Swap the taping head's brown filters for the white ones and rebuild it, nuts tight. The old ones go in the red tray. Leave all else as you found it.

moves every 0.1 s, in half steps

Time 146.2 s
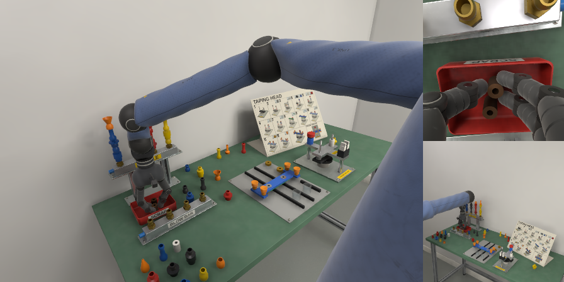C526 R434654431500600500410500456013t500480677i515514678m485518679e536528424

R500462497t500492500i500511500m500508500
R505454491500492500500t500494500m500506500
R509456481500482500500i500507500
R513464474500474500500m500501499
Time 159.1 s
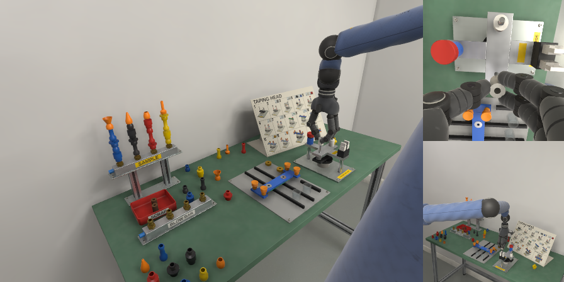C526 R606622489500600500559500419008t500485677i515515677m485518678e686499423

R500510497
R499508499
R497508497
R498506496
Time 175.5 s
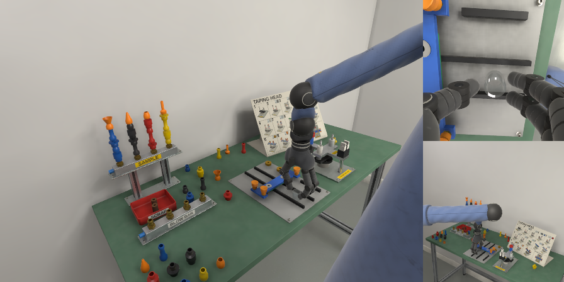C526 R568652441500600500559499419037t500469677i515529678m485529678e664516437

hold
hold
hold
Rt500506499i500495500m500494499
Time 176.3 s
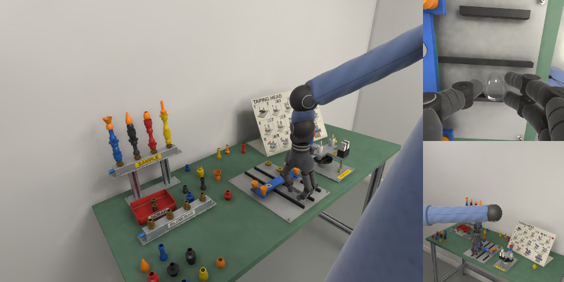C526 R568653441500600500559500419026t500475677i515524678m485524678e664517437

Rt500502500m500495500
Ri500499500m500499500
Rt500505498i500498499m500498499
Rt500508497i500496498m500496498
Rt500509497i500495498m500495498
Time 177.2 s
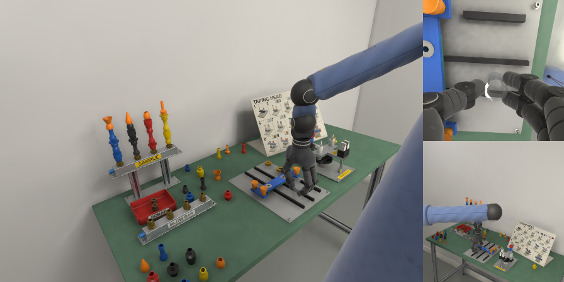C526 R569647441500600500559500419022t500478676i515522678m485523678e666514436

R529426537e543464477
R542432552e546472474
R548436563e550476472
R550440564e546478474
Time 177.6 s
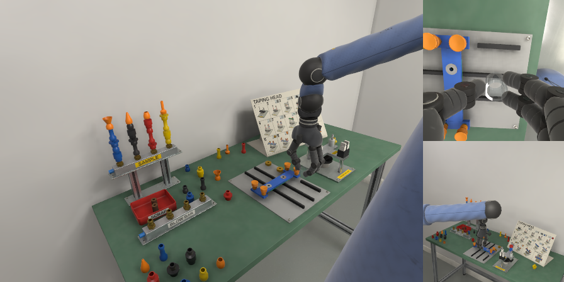C526 R576634450500600500559500420022t500478676i515522678m485523678e676506430

R550442564e539478476
R550440564
R550440564
R553442564
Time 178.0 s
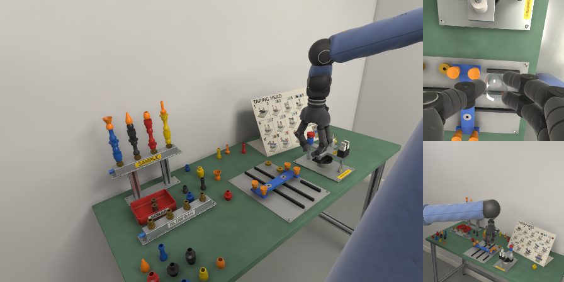C526 R589621466500600500559500419022t500478676i515522678m485523678e684502425

R553444564
R551446563e515484487
R547452562e509484490
R542464555e505490494
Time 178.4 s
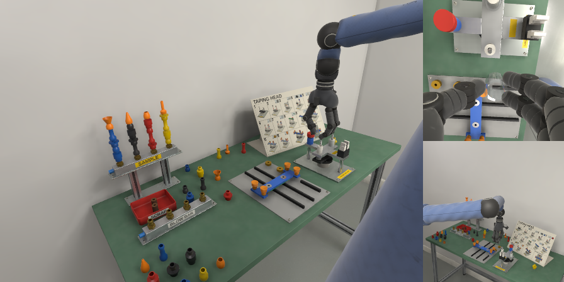C526 R600610481500600500559500419022t500478676i515522678m485523678e688499421

R533486541e504502498
R523514529e499512504
R513538515e500520506
R506550505e498524509
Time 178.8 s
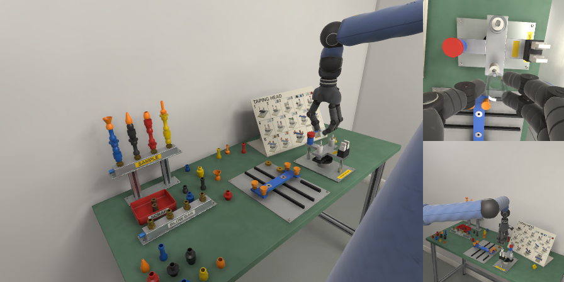C526 R606612488500600499559500419022t500478676i515522678m485523678e688500422

R501548499e499524507
R498540496e496520507
R498526496
hold
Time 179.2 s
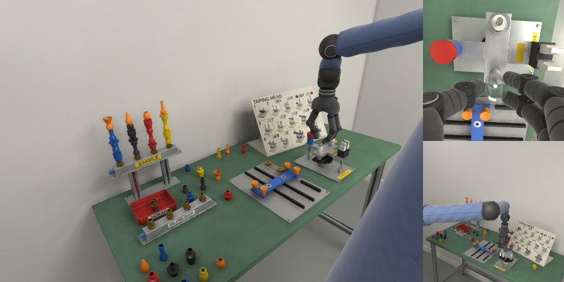C526 R606622488500600500559499419022t500478676i515522678m485523678e687503423

hold
R497496497501500501500
hold
hold
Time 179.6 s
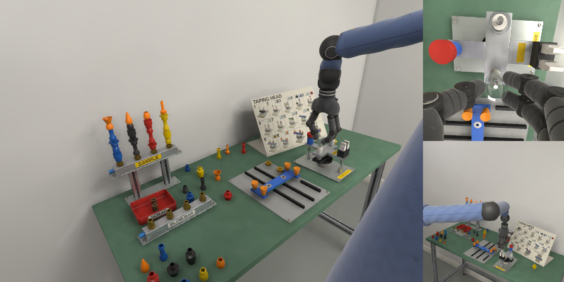C526 R606622488500600500559500419022t500478676i515522678m485523678e688504423

R500498497
R500500497
R498502496
R498504496
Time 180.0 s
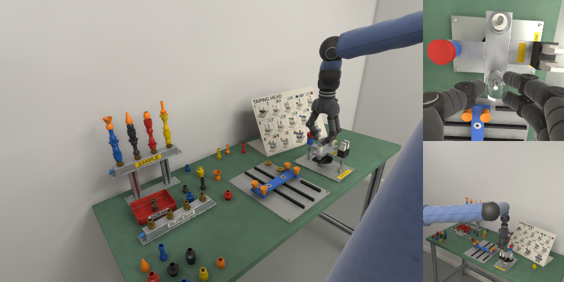C526 R606623488500600500559500419022t500478676i515522678m485523678e688504423

R500506497
R500506497
R500506497
R498506496
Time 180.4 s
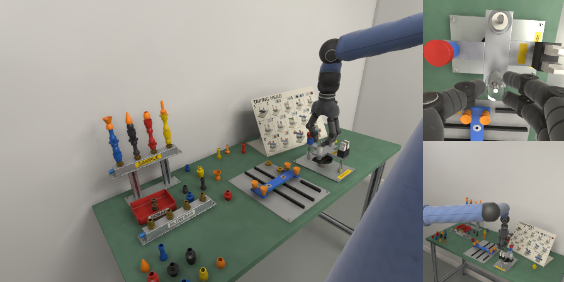C526 R606625488500600500559500419022t500478676i515522678m485523678e687505423

R498506496
R497506497
R499508499
R500508497
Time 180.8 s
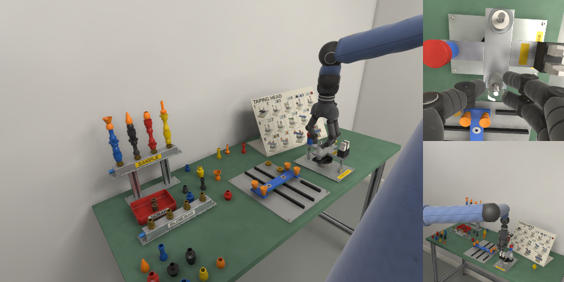C526 R606627488500600500559500419022t500478676i515522678m485523678e687506424

R500508497
R500506497
R497506497
R497506497
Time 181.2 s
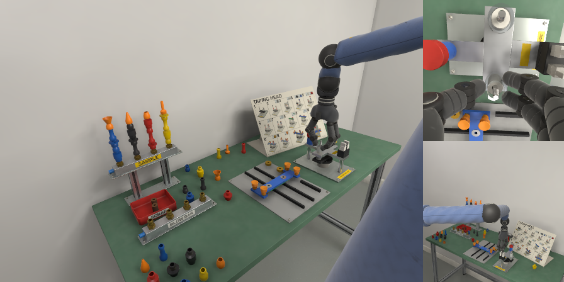C526 R606630488500600500559500420022t500478676i515522678m485523678e687507424

R499506499
R500506497
R500506497
hold
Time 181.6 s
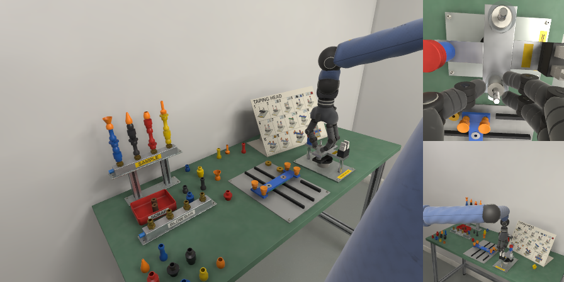C526 R606632488500600500559500419022t500478676i515521678m485523678e687508424

hold
hold
Rt500505499i500496499m500495499
Rt500502500i500499500m500498500
Rt500499500i500501500m500501500
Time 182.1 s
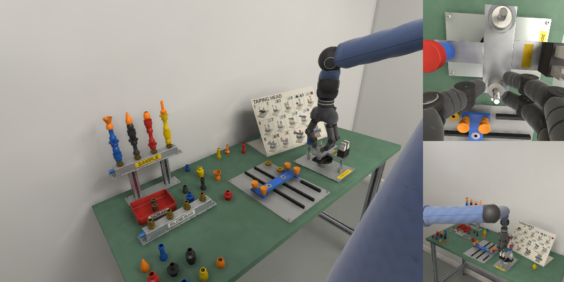C526 R606631488500600500559500419024t500476677i515522678m485523678e687508424

Rt500498500i500502500m500502500
Rt500497500i500504500m500504500
Rt500496500i500505500m500505500
Rt500492500i500508500m500508500
Rm500505500
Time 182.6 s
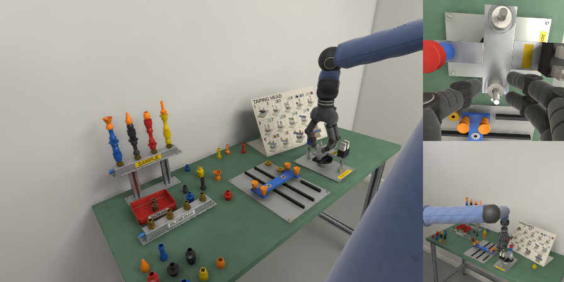C526 R606632488500600500559500419036t500470677i515528678m485530678e687508424

hold
hold
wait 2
R500492497
R498474496
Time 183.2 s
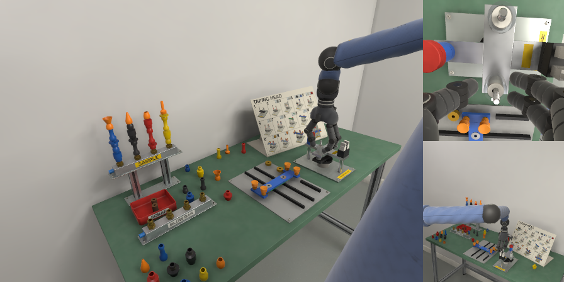C526 R606631488500600500559500419041t500467677i515531678m485531678e687508424

R496458496
R484460491e494484500
R469476483e482486508
R449496470
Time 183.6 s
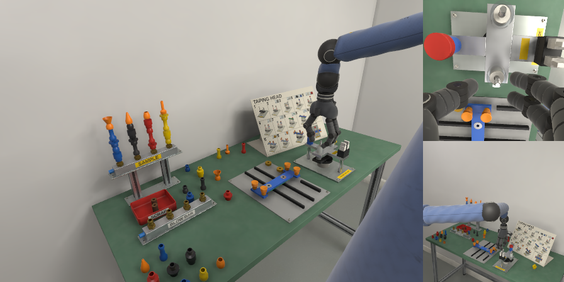C526 R603625487500600501559501419041t500467677i515531678m485531678e686504424

R432510462
R419522456
R413530453e443514532
R413536450e441514532
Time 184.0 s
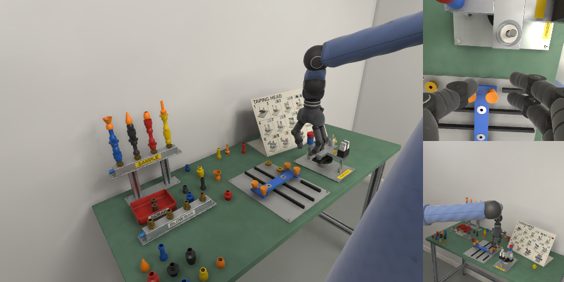C526 R587630478500600500559500420041t500467677i515531678m485531678e676506430

R413538450e439516531
R411538452e436520531
R413538450e435522530
R417536454
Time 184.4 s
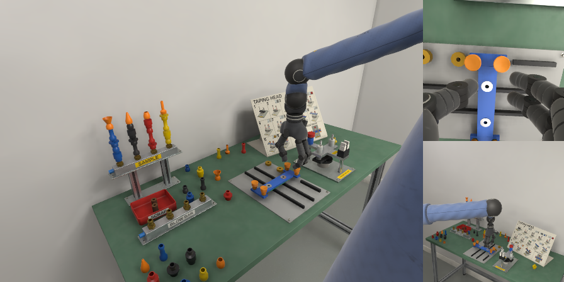C526 R568638468500600500559500419041t500467677i515531678m485531678e662508436

R424534458
R440526465
R456518474
R477508484
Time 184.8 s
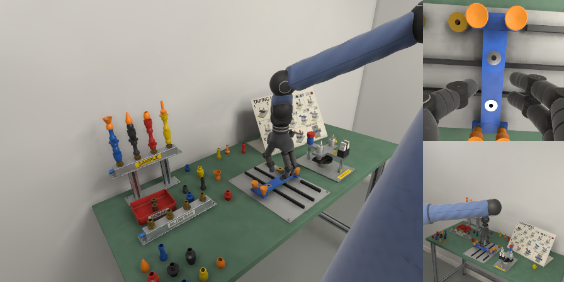C526 R556645462500600500559500419041t500467677i515531678m485531678e651513441

hold
hold
hold
R497520497
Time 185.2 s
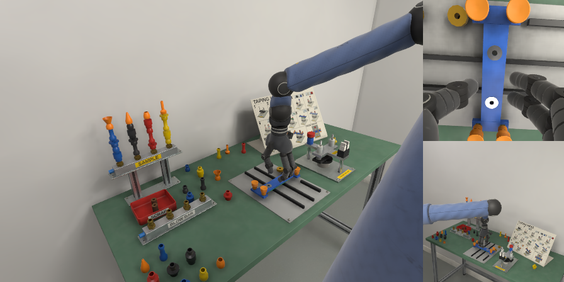C526 R554645461500600500559500419041t500467677i515531678m485531678e651513441

R497542497
R499550499e489528506
R501540499500502500500
R500520497
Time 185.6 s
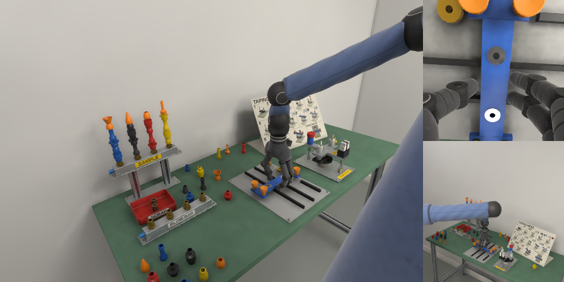C526 R554655461500600500559500419041t500467677i515531678m485531678e648518442

hold
hold
R500498497
hold
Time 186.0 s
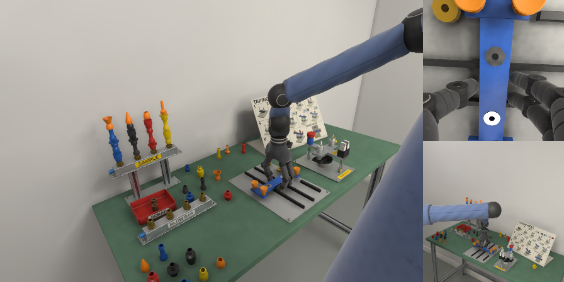C526 R554656461500600500559500419041t500467677i515531678m485531678e648518442

hold
hold
R500498497
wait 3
Rt500506500i500495500m500495500
hold
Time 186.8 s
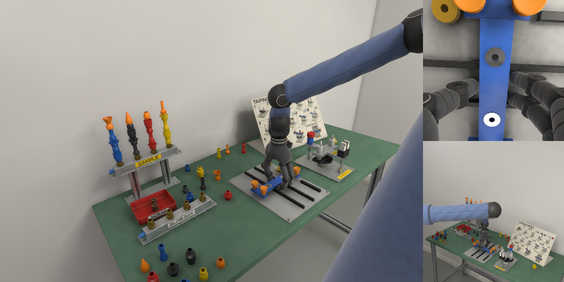C526 R554656461500600500559500419040t500468677i515531678m485531678e648519442

Rt500506500m500495500
Rt500501499i500500501m500499500
Rt500508497i500495498m500494498
Rt500516494i500489496m500489496
Rt500521493i500485495m500484495
R499496499t500520493
R499486499
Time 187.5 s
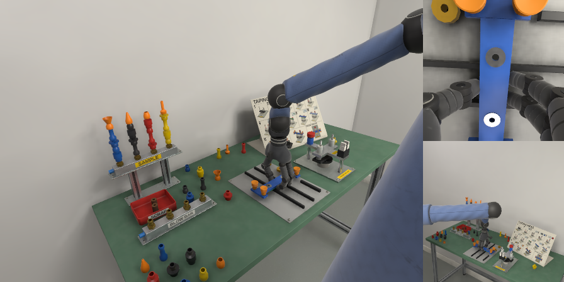C526 R554656461500600500559500419032t500473676i515527677m485527678e648519442

R500472497
R506454500
R516438506
R525428514
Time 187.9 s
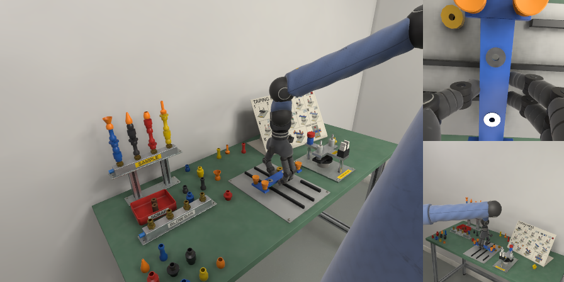C526 R556648462500600500559500419032t500473676i515527677m485527678e652515441

R536428517e533464484
R541432521e537466483
R544434523e542470481
R548436525e543474480
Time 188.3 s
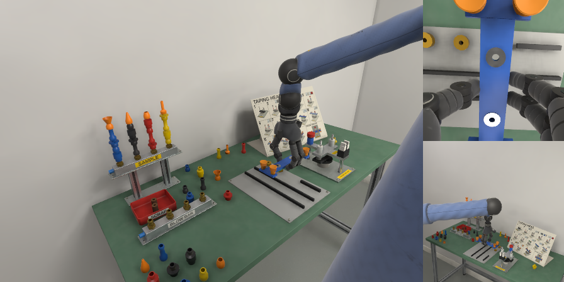C526 R564635467500600500559500419032t500473676i515527677m485527678e661507437

R549436526e541474478
R552440526
R555446529
R559454530
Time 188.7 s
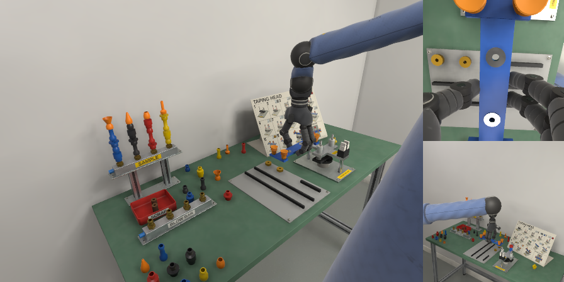C526 R576623473499600500559500419032t500473676i515527677m485527678e671502431

R562466533
R567474534e537496480
R570482536e537498480
R570486536e532502483
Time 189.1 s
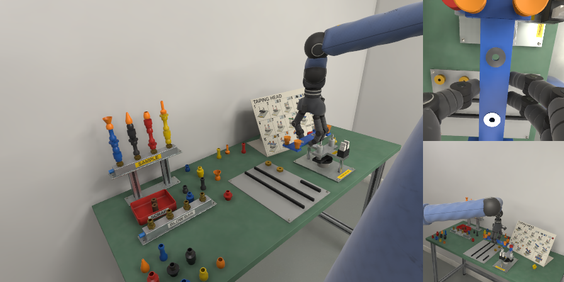C526 R590618481499600500559500419032t500473676i515527677m485527678e680501426

R570490536e530506484
R570492536e530508484
R571490535e528506485
R565494532
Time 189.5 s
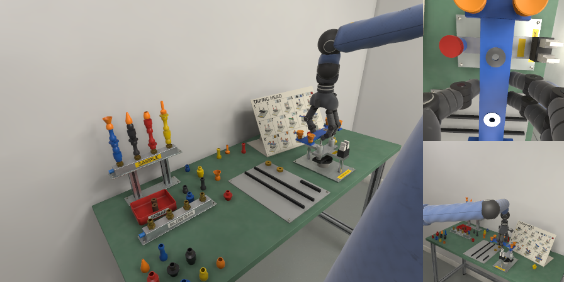C526 R606617489500600500559500419032t500473676i515527677m485527678e687501422

R555502529
R539514519
R523522510
R509518502
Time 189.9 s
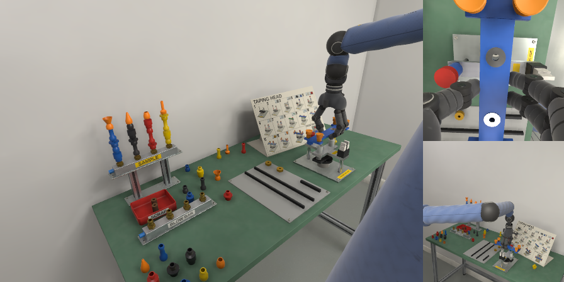C526 R615619494500600500559500419032t500473676i515527677m485527678e691504421

hold
R498496496
hold
hold
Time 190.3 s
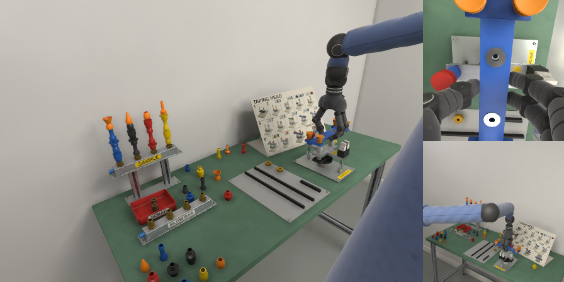C526 R615621494500600500559500419032t500473676i515527677m485527678e691504421

hold
hold
R497494497
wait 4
R500498497501500501500
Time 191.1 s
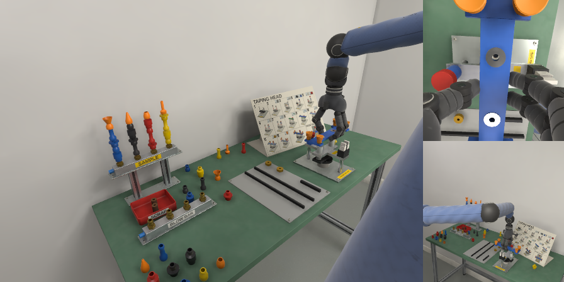C526 R615621494500600500559500419032t500473676i515527677m485527678e691504421

R500502497
R498506496
R498506496
R498504496
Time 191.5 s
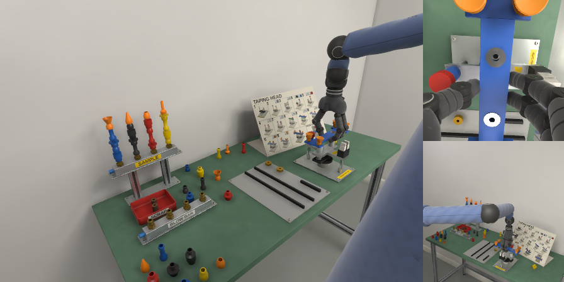C526 R615623494499600500559501419032t500473676i515527677m485527678e691505421

R500504497
R499504499
R499504499
R498504496
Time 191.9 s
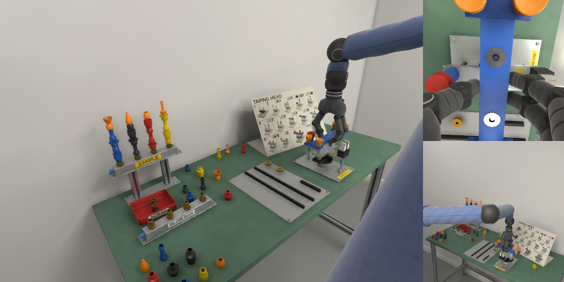C526 R615625494499600500559501419032t500473676i515527677m485527678e691506421

R498504496
R500504497
R500502497
R498502496
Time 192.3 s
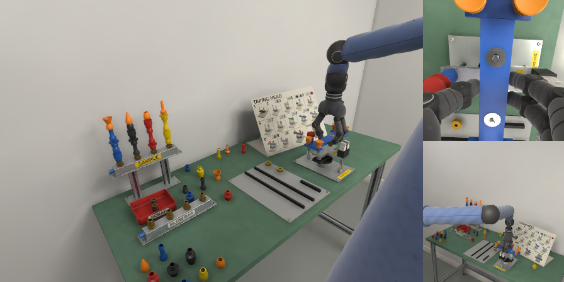C526 R615627494499600501559501419032t500473676i515527677m485527678e691507421

R498500496
R497500497
R499500499
R500502497
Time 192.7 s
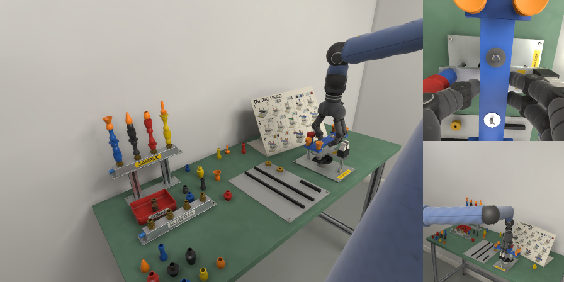C526 R615629494499600501559501419032t500473676i515527677m485527678e691508422

R500500497
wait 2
R498498496t500514496i500489497m500488497
Rt500505499i500496499m500496499
Rt500499500i500501500m500501500
Rt500498500i500502500m500502500
Rt500497500i500503500m500503500
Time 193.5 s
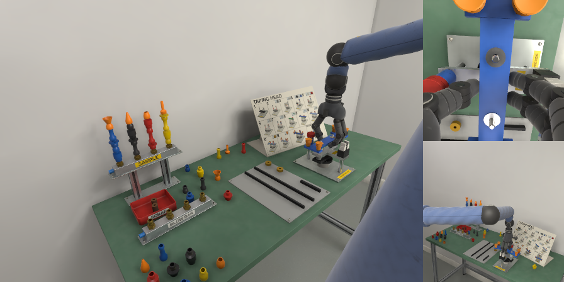C526 R615629494499600501559501419035t500471677i515528678m485529678e691508422

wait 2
Rt500499500
Rt500499500
Ri500501500
R499492499t500499500
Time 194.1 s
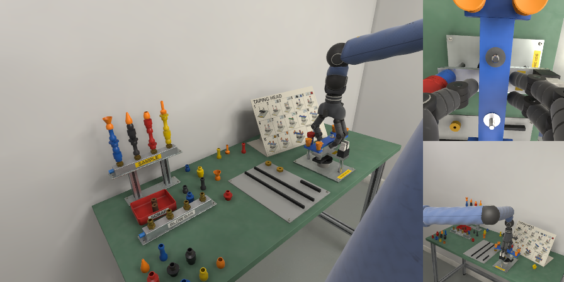C526 R615629494499600501559501419041t500468677i515531678m485531678e691508422

R499476499
R498458496e501482496
R497446494500498500500
R491444495m500501500
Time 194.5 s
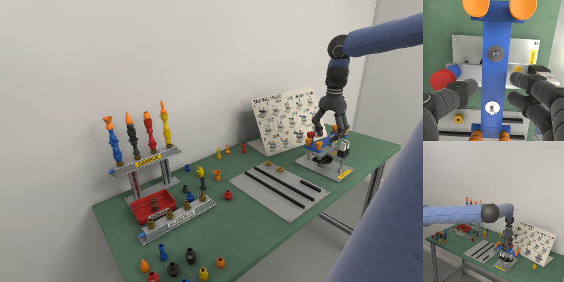C526 R615621494499600501559501419041t500467677i515531678m485531678e691505420

R471450496500498500500
R447458493499496499500
R422468488499492499500
R404476486500492500500e435478533
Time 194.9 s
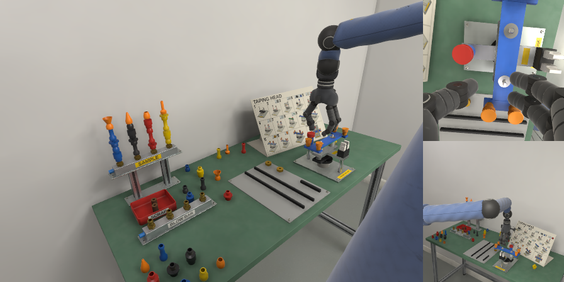C526 R602613493499600500562501422042t500467677i515531678m485532678e686501423

R397484485500492500500
R397488485500492500500
R402496483500492500500
R407500486500492500500
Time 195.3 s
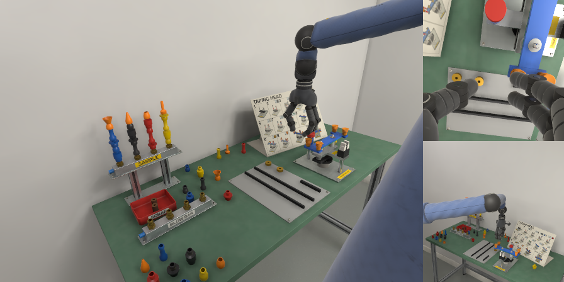C526 R581612490500600500567500426042t500467677i515531678m485532678e671497430

R422512488500492500500
R439526490500494500500e450510522
R457550491500494500500e460522520
R471570493501494501500e473536518
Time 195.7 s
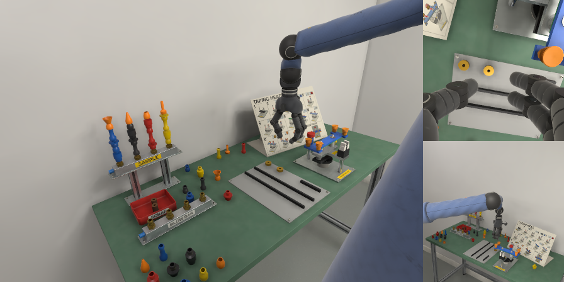C526 R569621489501600500570499429042t500467677i515531678m485532678e659499436

R478586494501492501500e478548518
R480594495501492501500e474554520
R480592495500492500500e473552518
R483582495500494500500e475548515
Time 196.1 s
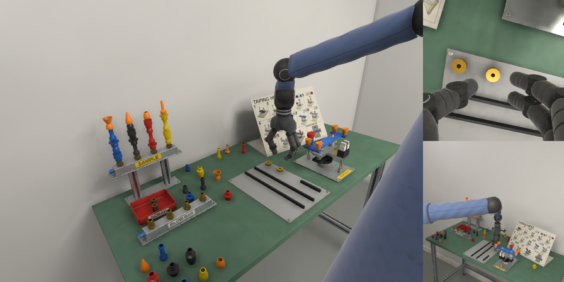C526 R565638488501600500574499433042t500467677i515531678m485532678e652508440

R488566495501494501500e485542511
R491546495e488532508
R496522496501498501500
R497504497
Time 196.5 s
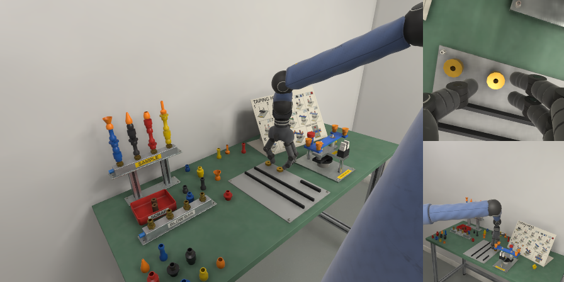C526 R563650488500600500576500435042t500467677i515531678m485532678e650514441

hold
hold
R500512497
R501528496
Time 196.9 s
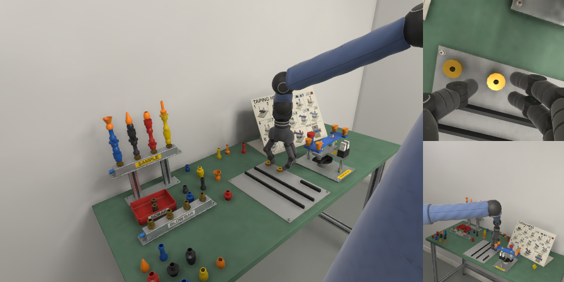C526 R563652488500600500576500435042t500467677i515531678m485532678e650515441

R501532496
R500524497
R499512499
hold
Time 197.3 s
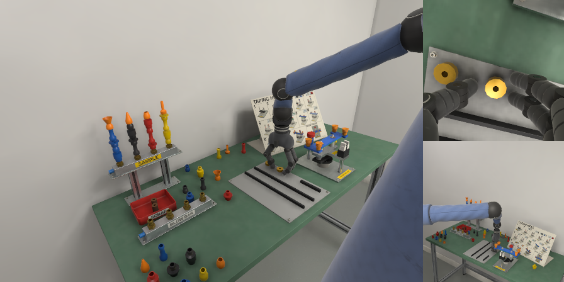C526 R563657488500600500576500435042t500467677i515531678m485532678e649518442

hold
hold
Rt500505500i500496500m500495500
hold
Rt500505500
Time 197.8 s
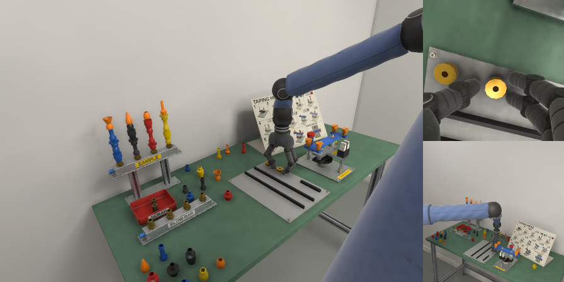C526 R564657488500600500576500435034t500471677i515528678m485528678e649518442

Rt500505500i500496500m500495500
Rt500505500i500496500m500495500
Rt500505500i500496500
Rt500505500i500496500m500495500
